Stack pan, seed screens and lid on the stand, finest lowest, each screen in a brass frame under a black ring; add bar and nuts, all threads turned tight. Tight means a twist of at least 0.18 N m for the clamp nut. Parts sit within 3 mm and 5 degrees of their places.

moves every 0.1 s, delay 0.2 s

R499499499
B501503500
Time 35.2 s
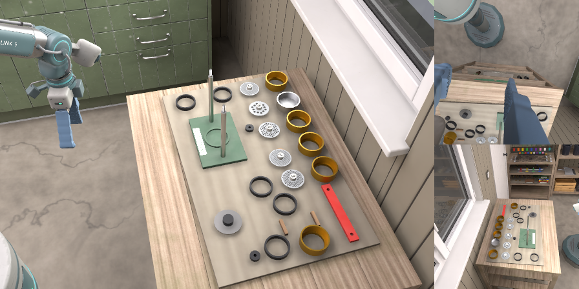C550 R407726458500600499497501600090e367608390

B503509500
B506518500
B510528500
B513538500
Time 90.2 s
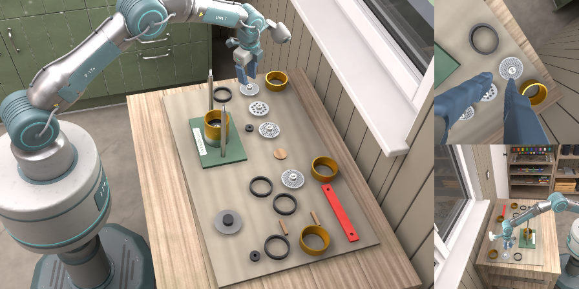C550 R533776560508599508567488573028e455676506

R501517504
R500508501
hold
hold
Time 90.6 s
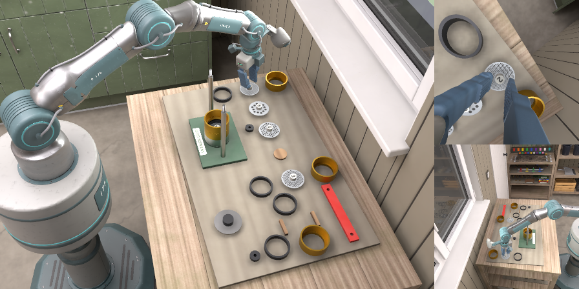C550 R535785565508599509566488574028e456683508

R498498498
hold
hold
hold
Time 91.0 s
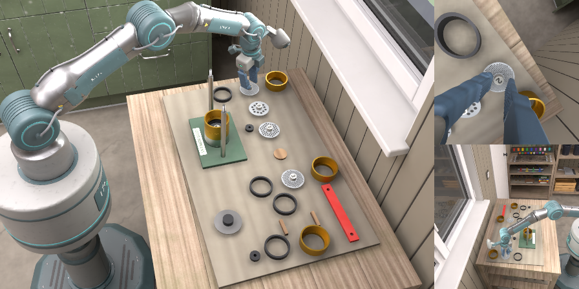C550 R535786565509599509566487574028e456683508

hold
R499505499
R499512500
R499514500
R499509499501500500481
R498503498
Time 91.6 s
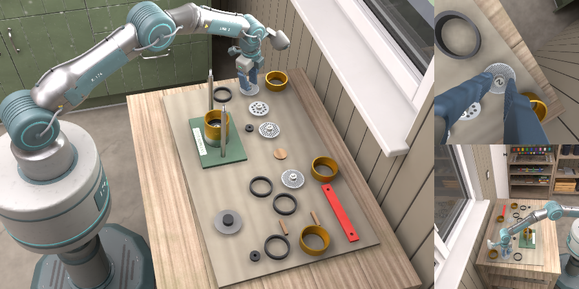C550 R535789565509599509566487574028e457685509

R497501497500500500500
hold
R498499498
R498499498
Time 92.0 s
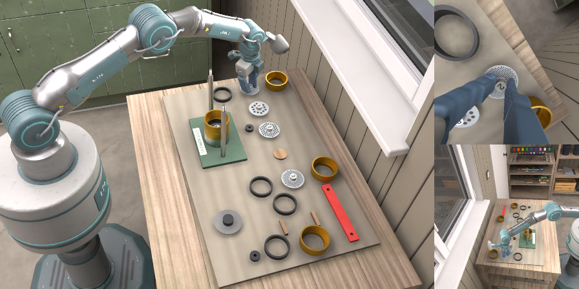C550 R534792565509599510566487574019e457686509

hold
R498499498
hold
R499497498
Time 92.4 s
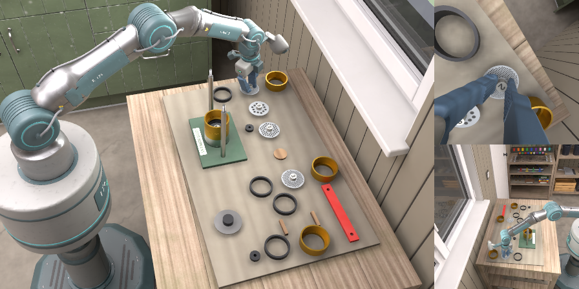C550 R534792564509599510566487574019e457685509

R498489497
R497479495
R494468486
R490464475499500501500
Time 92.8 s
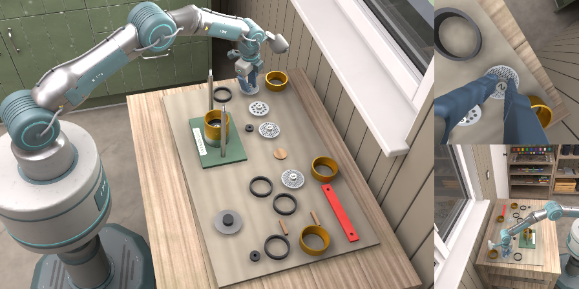C550 R534789564509599510566487574019e457684508

R486462464
R483464457498501502500
R481466454497501503500
R481469452496501504500
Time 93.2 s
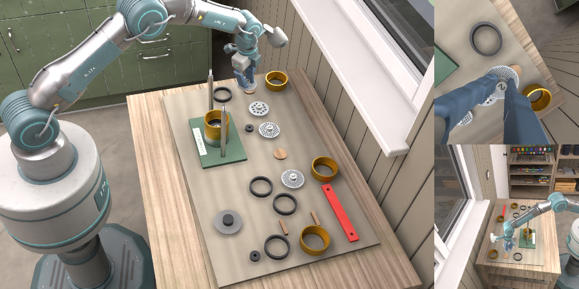C550 R529774551508599509566488574019e451665500

R480471452496500504500
R479472451496500503500
R477474450496500503500
R476478449497500504500
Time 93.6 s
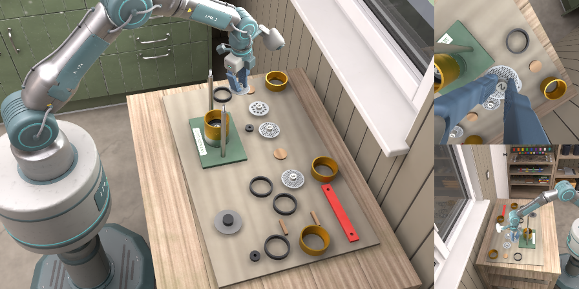C550 R522763534504600505567494574019e446653492

R473486449497500503500
R470495452497500503500
R471505460498499502500
R477513470
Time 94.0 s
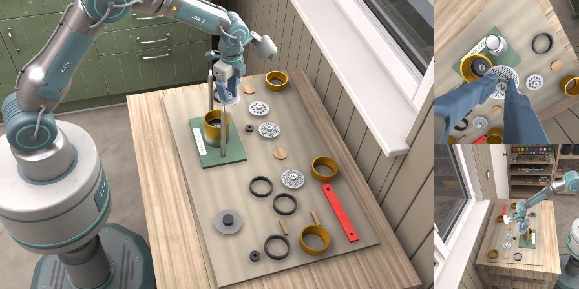C550 R512756513501600501567499574019e437641481

R486518483
R493516492
R497510498
R499502499
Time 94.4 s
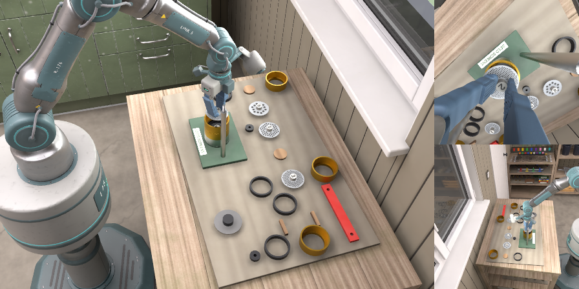C550 R503762503499600500567501575019e434637476

hold
hold
R499500500
R499502500
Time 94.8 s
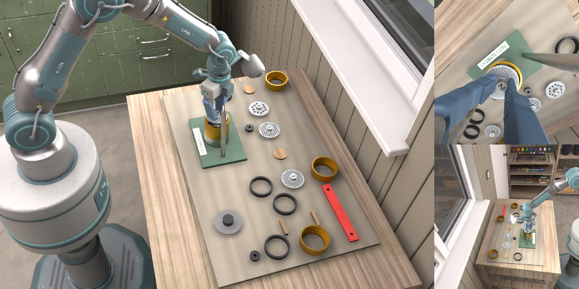C550 R503763502499600500567501575019e434638476

R499504500499500500500
R499505500
R499505500
R500504500
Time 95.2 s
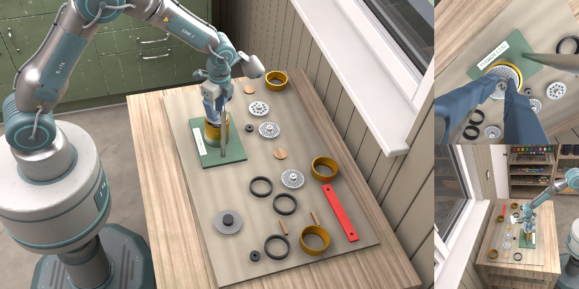C550 R503765503499600499567501575019e435638476

R501503501
R501503501501500499500
R500503500
R499504498501500499500
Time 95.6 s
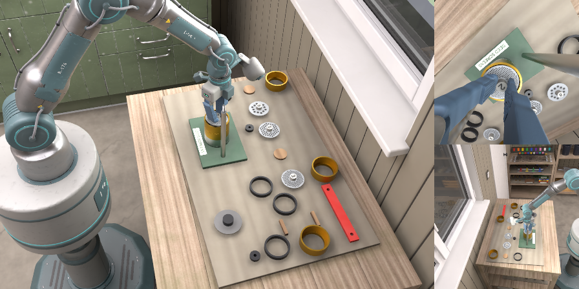C550 R504767503499600499567501575019e437639477

R499504499501500499500
R499505499501500499500
R499505499501500499500
R499505499502500498500
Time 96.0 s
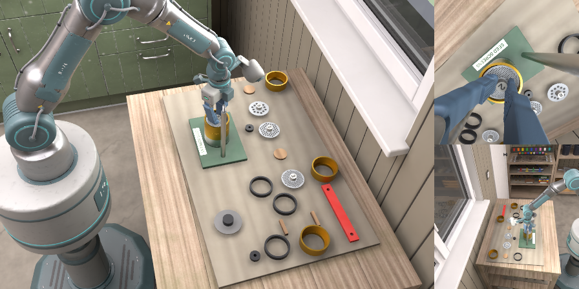C550 R504769503501600501567499574019e437640477

R499504499
R499503499501500499500
hold
hold
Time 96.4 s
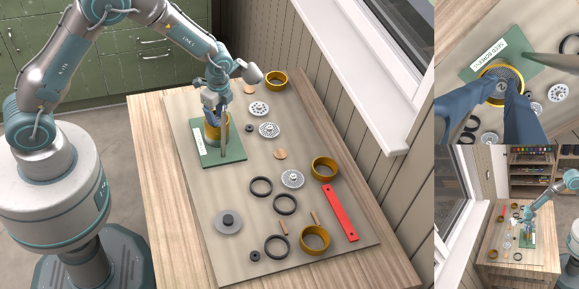C550 R504772503502600503567497575019e438640477

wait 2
R499498500500500500510
R499498500500500500504
hold
R499497499
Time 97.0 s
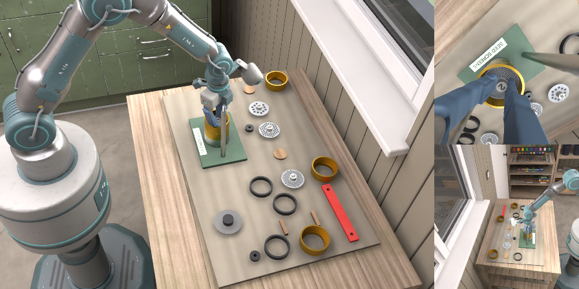C550 R504772504502600503567496574026e438640477

R499494499
R499489499
R499484500
R499480500
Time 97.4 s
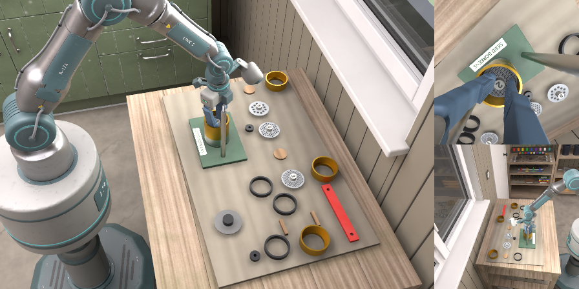C550 R504771504502600503567497575023e438640477

R500477500
R502474503501498500500
R505473510501497500500
R511477522500494500500
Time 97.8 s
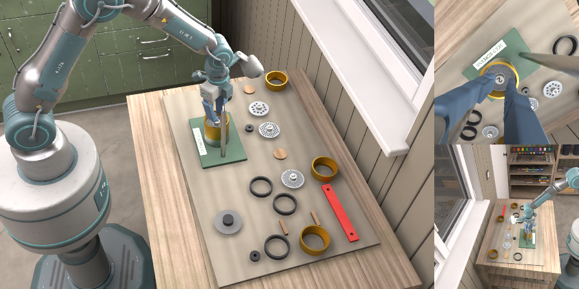C550 R504764504503600503567496575023e434637476

R517485534499491500496
R520496544500488500500
R520504549500488500500
R514513550500489500500
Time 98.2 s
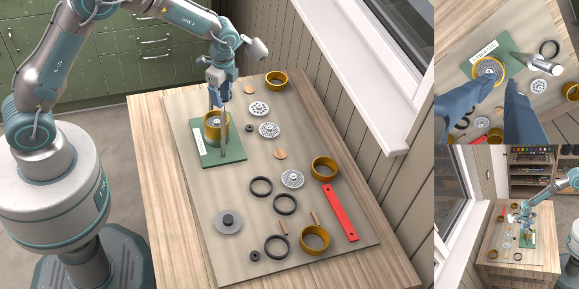C550 R510755515502600503558497581020e436640481

R507521550500491500500
R497527547501493499500
R490531545501495499500
R486533542
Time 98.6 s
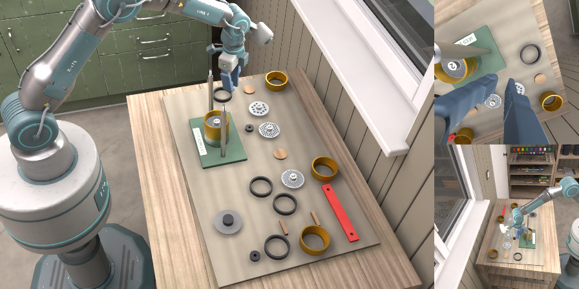C550 R515762536501600502546498589019e443651494

R486535538501499500500
R487536530501499500500
R490533522
R493526512
